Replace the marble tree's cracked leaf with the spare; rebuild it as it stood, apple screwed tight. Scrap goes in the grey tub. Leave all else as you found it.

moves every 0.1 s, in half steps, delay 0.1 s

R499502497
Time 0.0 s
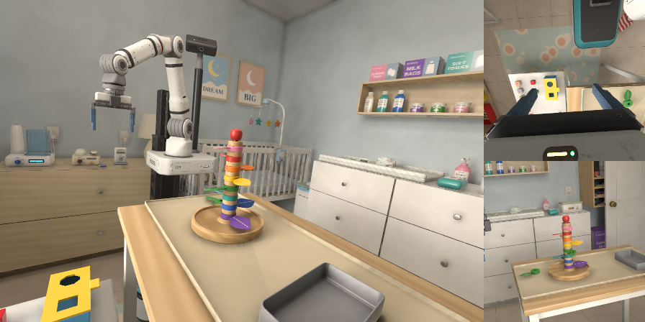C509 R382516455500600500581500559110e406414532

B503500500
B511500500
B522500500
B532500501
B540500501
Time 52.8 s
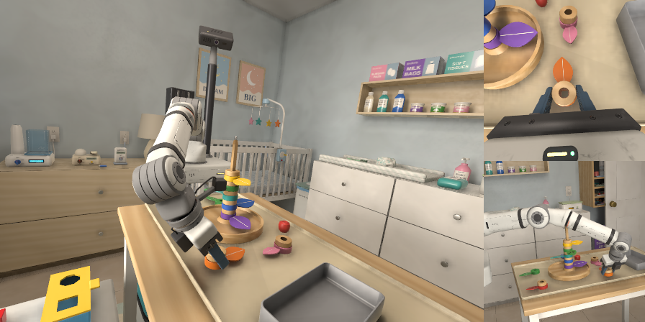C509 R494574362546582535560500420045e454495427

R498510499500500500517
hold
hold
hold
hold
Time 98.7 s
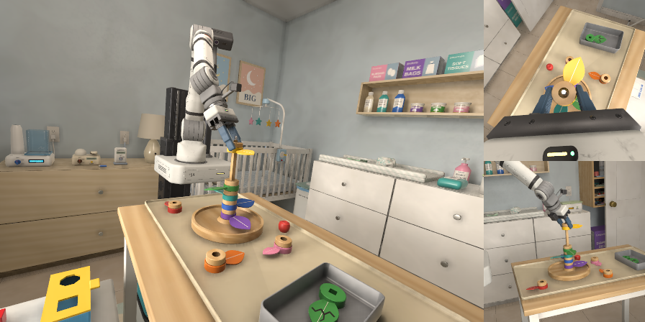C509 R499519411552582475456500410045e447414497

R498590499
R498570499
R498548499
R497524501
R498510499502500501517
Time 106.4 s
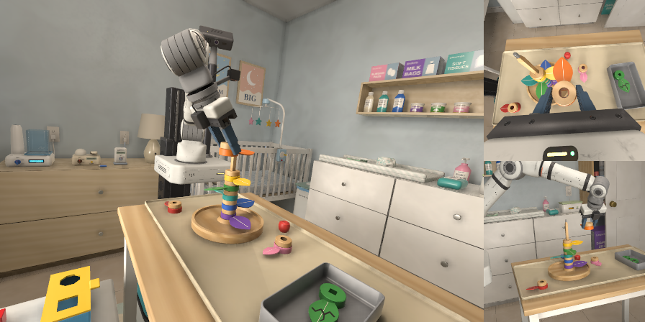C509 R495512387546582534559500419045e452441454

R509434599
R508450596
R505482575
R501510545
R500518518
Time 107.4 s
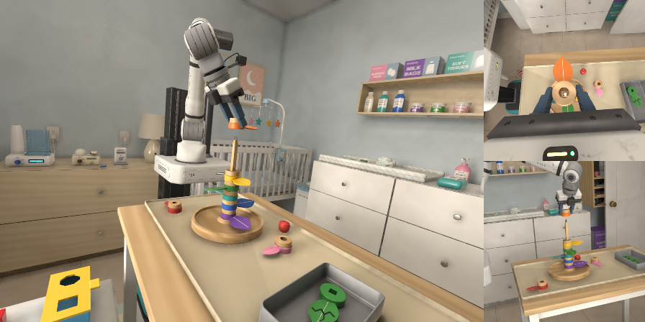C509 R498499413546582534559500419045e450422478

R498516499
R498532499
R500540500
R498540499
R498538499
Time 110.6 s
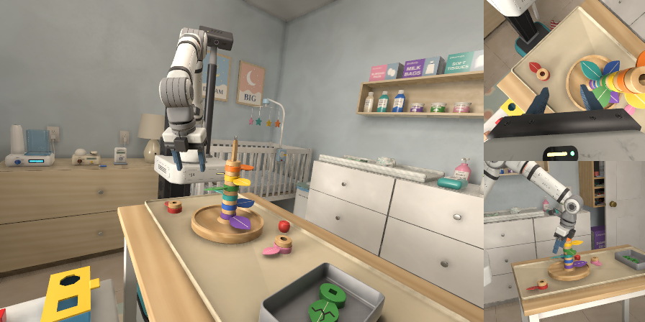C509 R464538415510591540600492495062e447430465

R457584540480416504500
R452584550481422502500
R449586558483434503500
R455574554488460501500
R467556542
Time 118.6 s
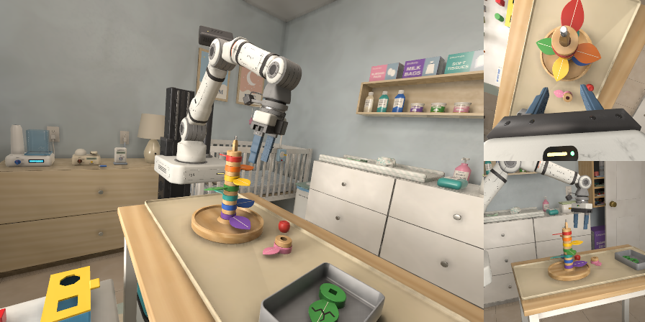C509 R515523398484599505547503588062e475436469

R541580460496418505500
R529586463499418506500
R518590466500418509500
R516594470502420510500
R525600474504424511500
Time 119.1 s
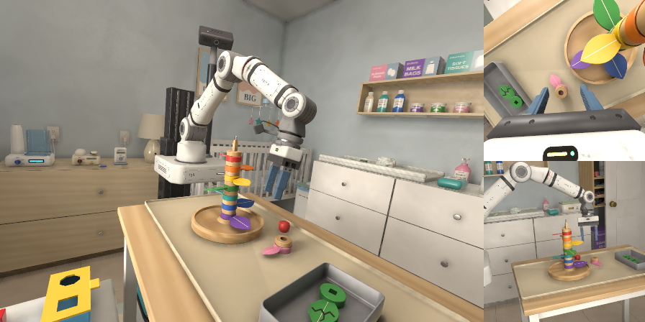C509 R525544388480598490475505597062e485447462

R537602478504434511500
R544586487502460505500
R540560495499484502500
R525528498
R509510500500500500500
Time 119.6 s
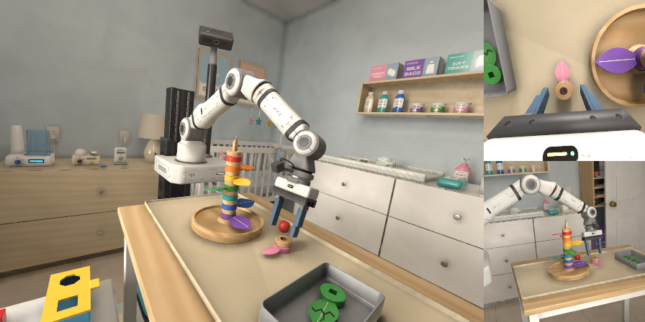C509 R534565384479597484440500580062e494462456

hold
hold
R498502499
hold
R498516499
R498538499
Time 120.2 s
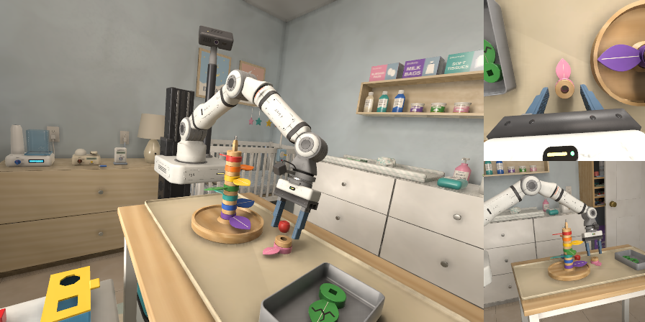C509 R535565384479597485440500580062e495464456

R498556499
R498554499
R498538499
R498518499
hold
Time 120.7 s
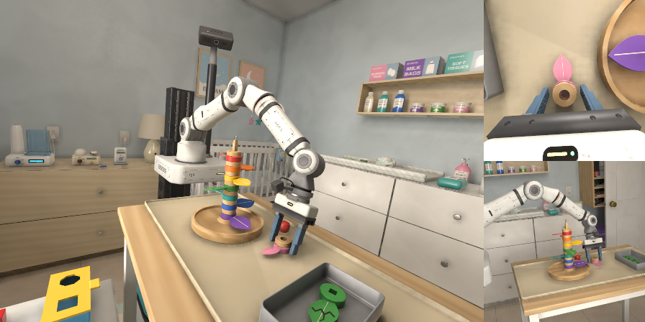C509 R535576384479597485440500580062e497470454

hold
R498500499500500500460
R498500499500500500460
R498500499501500498460
R498502499501500498460
R498502499500500500490
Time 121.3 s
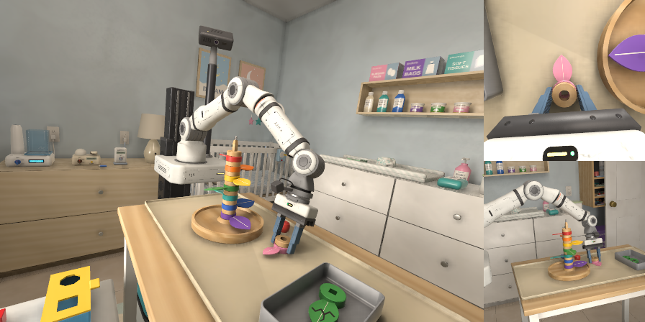C509 R535576384479597485440500580046e497470454

R500502500500500500490
R500502500500500500490
hold
hold
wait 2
R498476499
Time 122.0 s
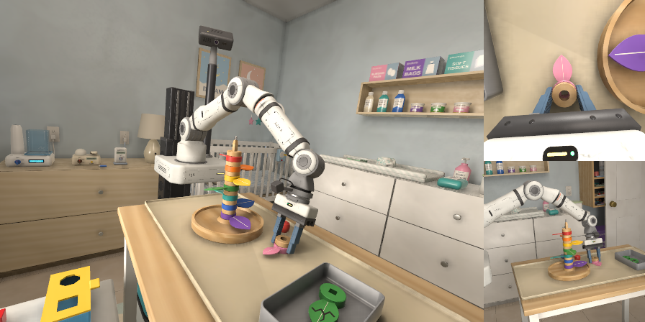C509 R535576384479597485440500580045e497470454

R498446499
R496408500
R496384500
R495368502
R491366505
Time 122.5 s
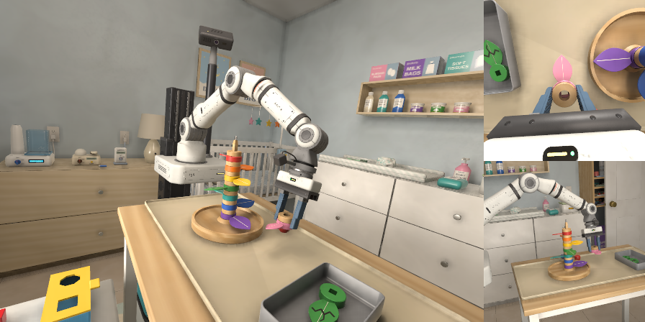C509 R535556385480597485440500580045e494460457

R488368507
R484368510
R477370516
R467374522
R453394535
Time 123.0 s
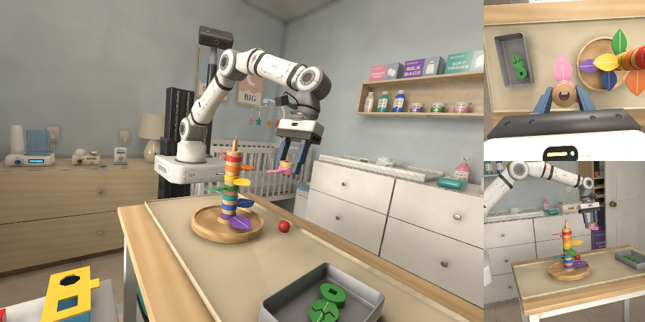C509 R531521388480597485440500580045e487444466

R436414547
R417440563
R402456571500502500500
R394464572
R395470563
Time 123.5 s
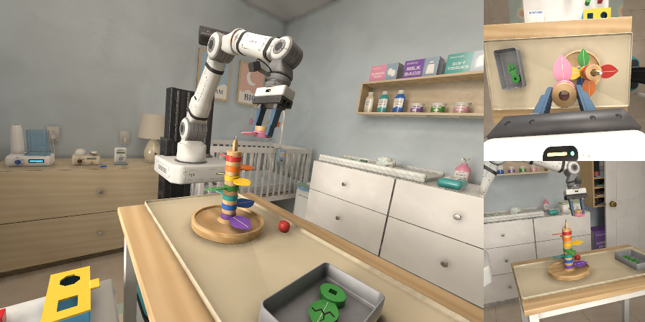C509 R511503403480597484441501580045e471426482

R416490547
R444512529
R474518512
hold
R498502499
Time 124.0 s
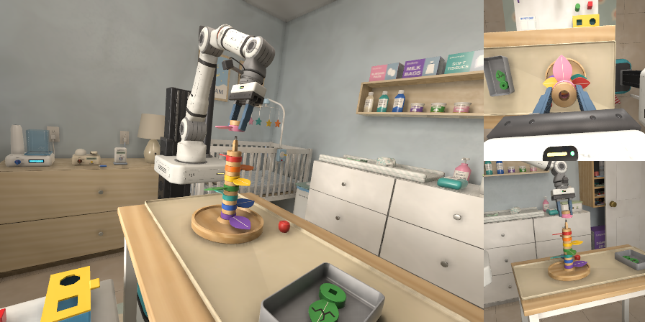C509 R496502412479597485441500581045e459417494

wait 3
R499516497
R499530497
R499538497
R498538499
R498540499
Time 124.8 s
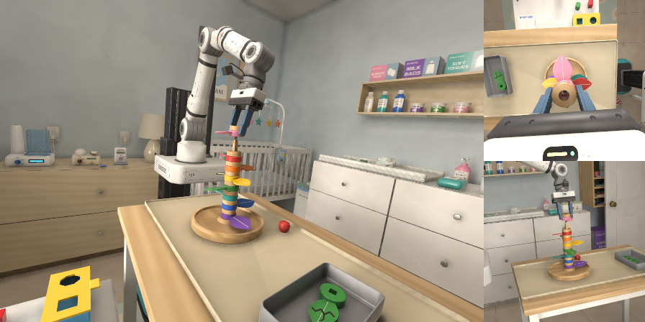C509 R496507412479597485441500581045e460417493

R498540499
R498536499
R498532499
R498520499
R498508499500500500517
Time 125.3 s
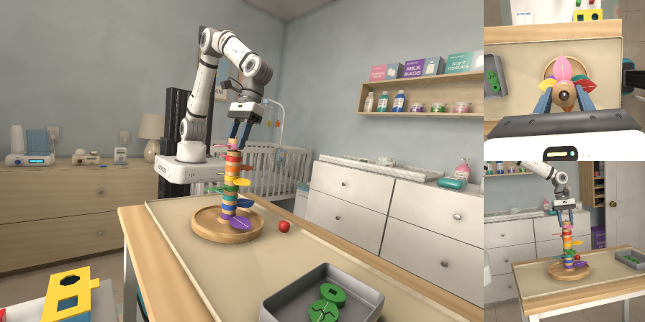C509 R496516412479597485441500581045e462419490

hold
hold
hold
hold
hold
R506480505
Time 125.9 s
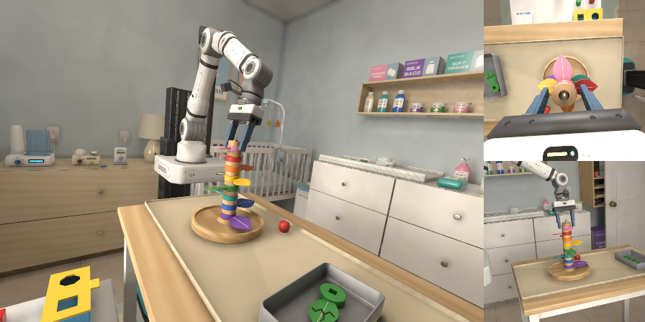C509 R496517412479597485441500581062e462419490

R519458511
R544442519501496498500
R567450518503492499500
R588488510506482496500
R598536504510474493500
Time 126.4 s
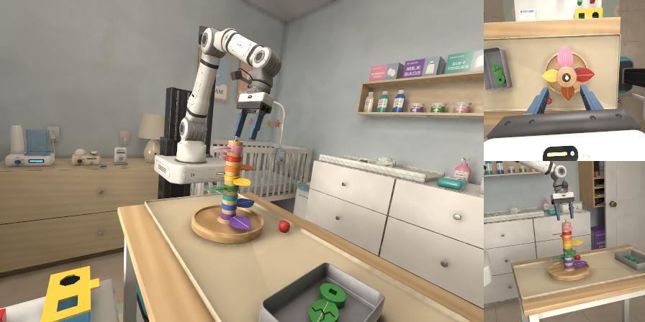C509 R505506415480597485438500579062e463418493

R595578496513466491500
R585598493514462489500
R571612494514460489500
R561618493514460489500
R554624494514460489500
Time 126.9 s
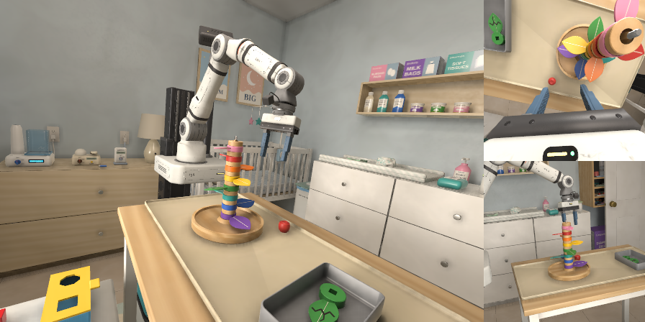C509 R528524415491599491418497557062e477427483

R547626493512462488500
R539626492509470491500
R532622488508480493500
R523600489504490495500
R511572490501496498500
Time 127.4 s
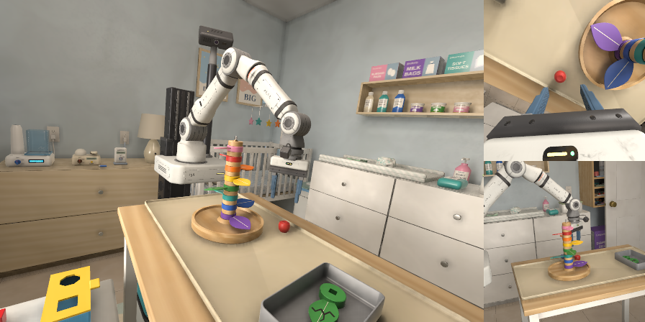C509 R540555413499600500405499532062e489443469

R503536495
hold
R498502499
hold
R498506499
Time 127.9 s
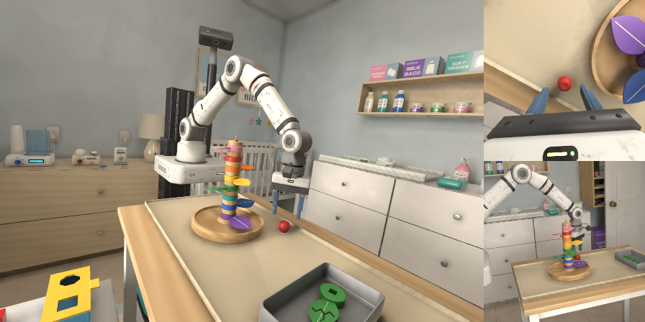C509 R542565412500600500405500530062e492449466

R498526499
R497548501
R497556501
R498548499
R498528499
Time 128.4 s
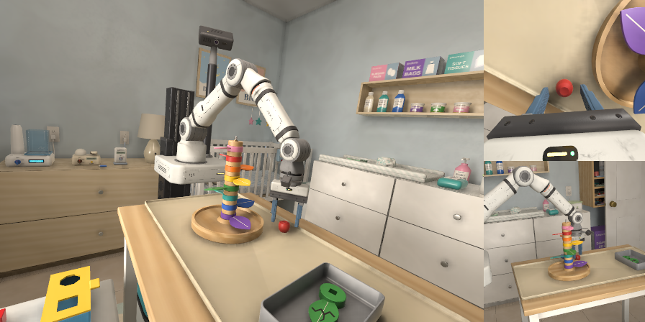C509 R542573412500600500405500530062e494453464

hold
R498502499
R497502501500500500460
R498502499500500500460
R498500499500500500460
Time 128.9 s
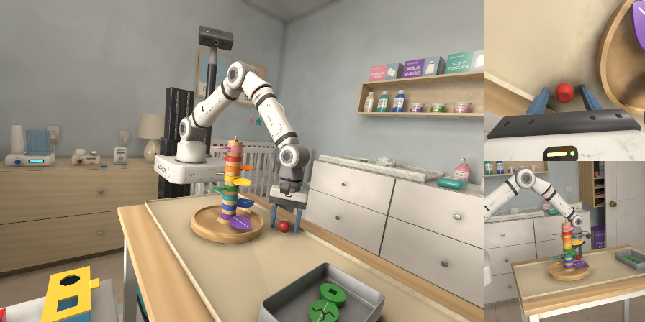C509 R542576412500600500405500530060e495455463

R498500499501500498460
R498502499501500498460
R498502499500500500490
R498502499500500500490
R498502499500500500490
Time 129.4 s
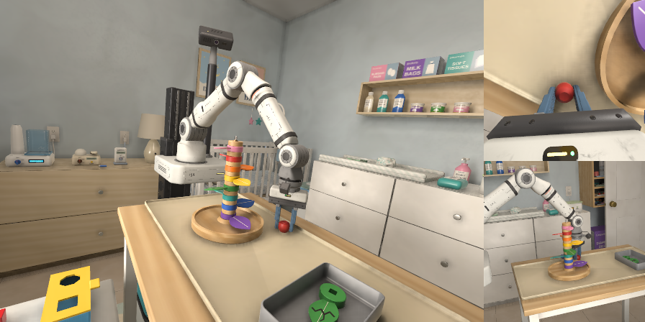C509 R542576412500600500405500530034e495455463

R498502499500500500490
hold
hold
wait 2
R498474499
R498444499
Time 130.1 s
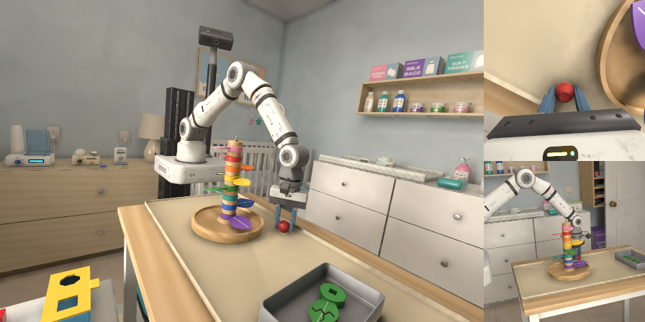C509 R541576412500600500405500530034e495455463

R496404498500496500500
R496380500500490500500
R495364497500486500500
R490362498500482500500
R486362498500480500500
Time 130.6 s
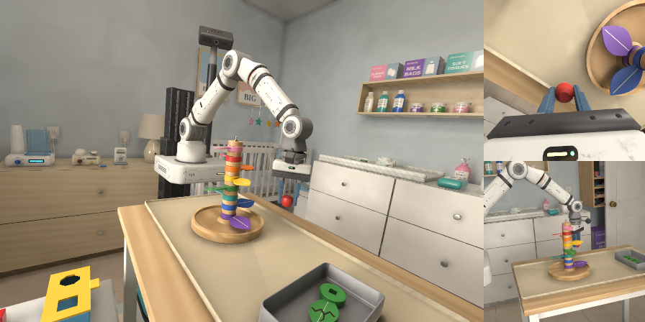C509 R541551412500600500403500524034e488442470

R480364500502478501500
R472364498502478501500
R461370497500480500500
R442388497500480500500
R423412499500480500500
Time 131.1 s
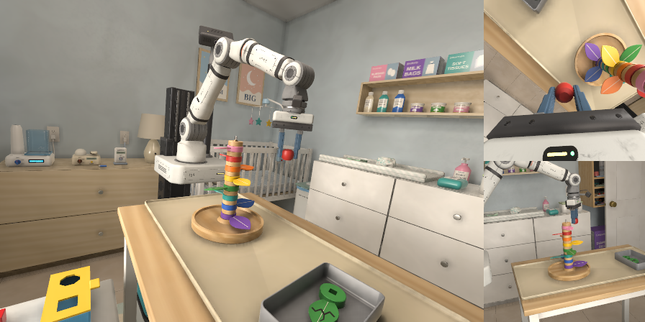C509 R535516412500600500400500506034e477429480

R395450497502480501500
R377480498502482501500
R372486500500486500500
R383480500500490500500
R413492501
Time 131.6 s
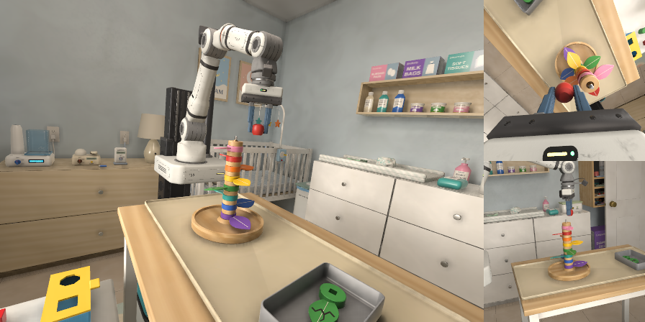C509 R509502412501600500401501489034e462420488

R447512500
R478518499
hold
hold
hold
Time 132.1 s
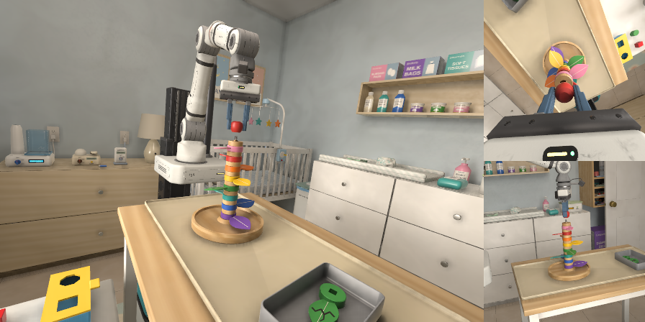C509 R496502412500600500401500487034e456417491

R499502497
hold
hold
R497502496
hold
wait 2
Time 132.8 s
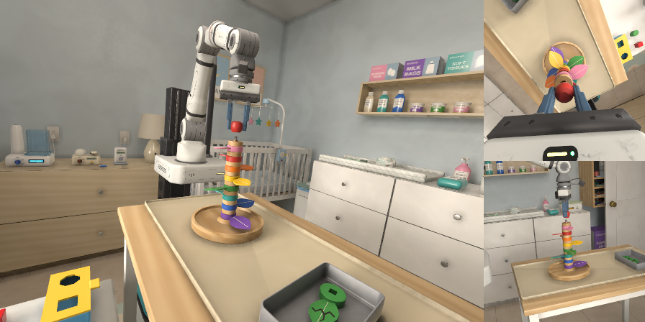C509 R496502412500600500401500487034e456417491

R500502500
R499506502
R500510504
R498512504
R497512501
R498512499
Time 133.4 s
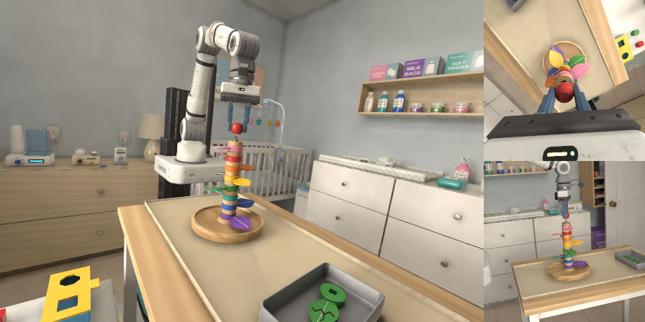C509 R497504413500600500401500487034e457417491

R499512497
R498512499
R498514499
R498512499
R498512499
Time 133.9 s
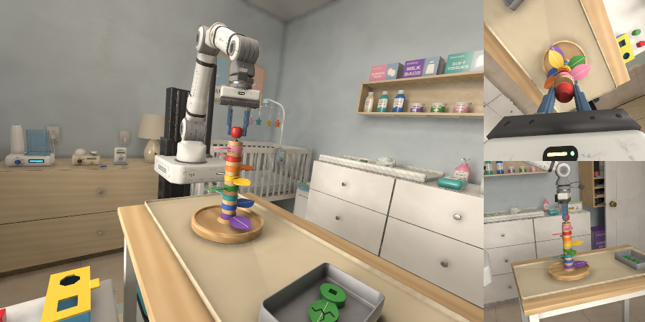C509 R497507413500600500401500487034e457418490

hold
hold
R498508499500506500500
R498508499500538500500
R498506499500574500500
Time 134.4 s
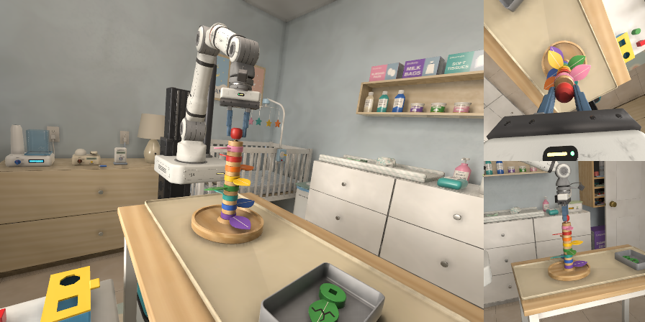C509 R497507413500600500400500491034e457418490

R498506499500594500500
R498506499500598500500
R498506499500600500500
R496506498502600501500
R496506498500600500500
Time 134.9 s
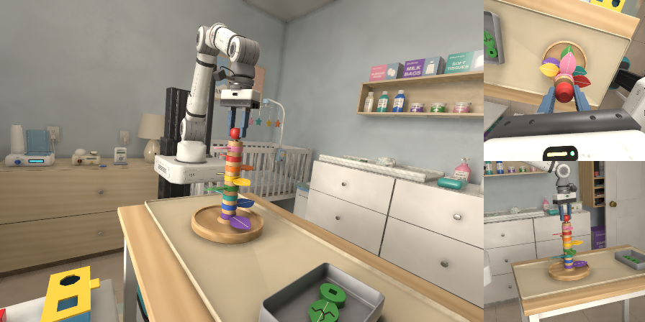C509 R497507413500600500426500567034e457418490

R496506500500600500500
R496504500500600500500
R496506500500598500500
R496506500500598500500
R496506500501600498500
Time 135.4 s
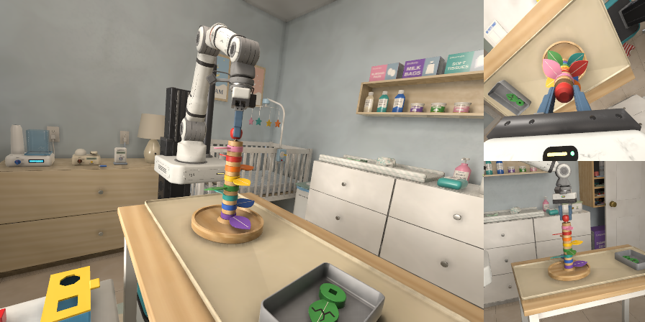C509 R497507412500600500504500600034e457418490

R497506501500600500500
R496506503500600500500
R496506503502600501500
R496506503502600501500
R496506503502600501500
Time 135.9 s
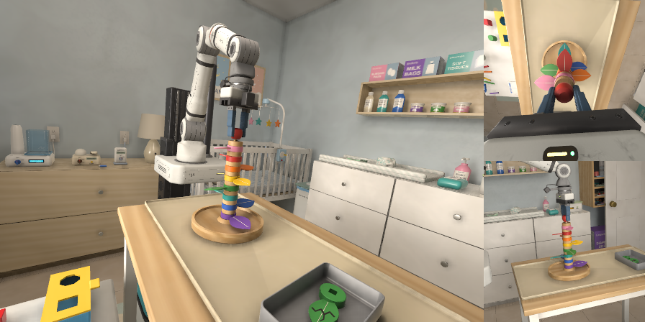C509 R497507412500600500579500561034e457418490

R496506503502600501500
R496504503502598501500
R496506503500598500500
R498506504500600500500
R498506504503600499500
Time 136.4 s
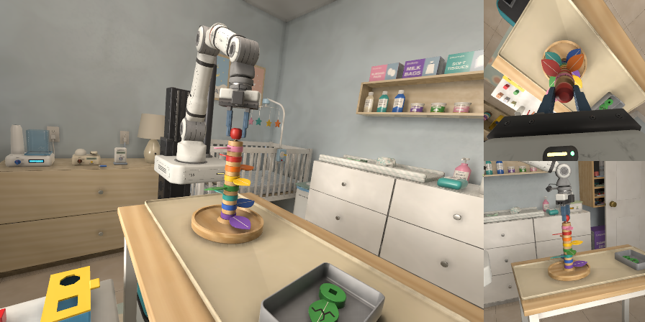C509 R497507412500600499598500478034e457418490

R499506502503600499500
R499506502503600499500
R499506502500600500500
R499506502500598500500
R501504503500598500500
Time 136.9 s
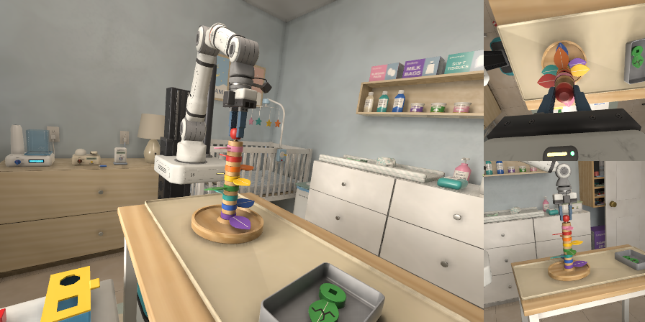C509 R496507412500600500545500411034e457418490

R501506503501600498500
R499506502501600498500
R500506500501600498500
R500506500500600500500
R500504500500596500500
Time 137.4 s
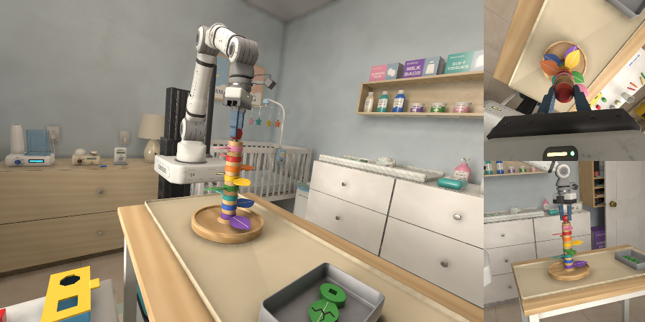C509 R496507413500600500461500408034e457418490

R500504500500568500500
hold
R500504500500508500500
hold
hold
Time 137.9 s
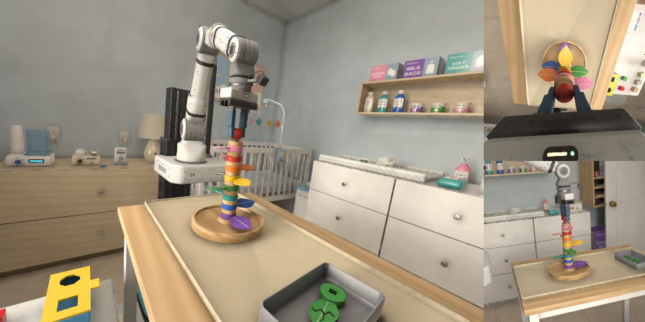C509 R497507413500600500429500430034e457418490

R498502499
hold
hold
hold
R498502499500500500513
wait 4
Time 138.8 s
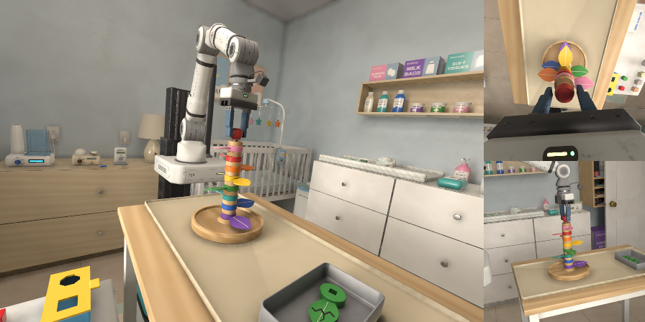C509 R497508413500600500429500430047e457418490

R498502499500470500500
R500504500500424500500
R501504498501390498500
R499504497501380498500
R496502498500378500500
